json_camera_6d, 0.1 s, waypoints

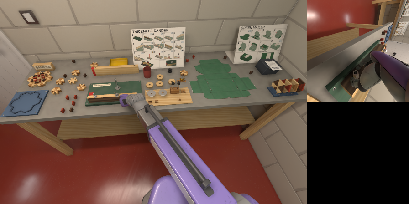R -156 -16 937, 14 -26 95, -94 28 21, 12, tips 16 26 122, 15 69 123, 7 36 86, -9 31 77, -18 32 69. Base. Camera 780, 0 -60 -80
{"arm": {"position": [-0.156, -0.016, 0.937], "rotation": [0.319, 0.924, 0.210, -0.938, 0.276, 0.210], "gripper": 0.012, "thumb": [0.016, 0.026, 0.122], "index": [0.015, 0.069, 0.123], "middle": [0.007, 0.036, 0.086], "ring": [-0.009, 0.031, 0.077], "little": [-0.018, 0.032, 0.069]}, "base": [0.000, 0.000, 0.000]}

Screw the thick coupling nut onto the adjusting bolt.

{"arm": {"position": [-0.157, -0.016, 0.937], "rotation": [0.714, 0.699, -0.043, -0.503, 0.555, 0.663], "gripper": 0.011, "thumb": [0.015, 0.026, 0.121], "index": [0.015, 0.070, 0.124], "middle": [0.007, 0.036, 0.086], "ring": [-0.009, 0.031, 0.078], "little": [-0.017, 0.032, 0.070]}, "base": [0.000, -0.001, 0.000]}
